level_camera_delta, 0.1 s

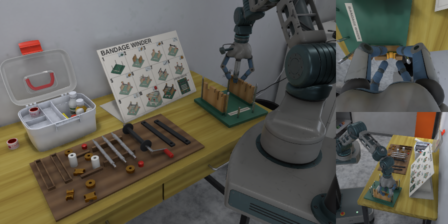R 303 516 1148, -1 100 0, 27 0 96, 40, tips 0 -30 157, 29 0 157, 0 29 157, -30 0 157. Base. Camera 624, 0 52 85, 100 0 0

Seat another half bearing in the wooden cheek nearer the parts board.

R499470499500500500501t500499500i501500500m500500500r499500500 B500500500
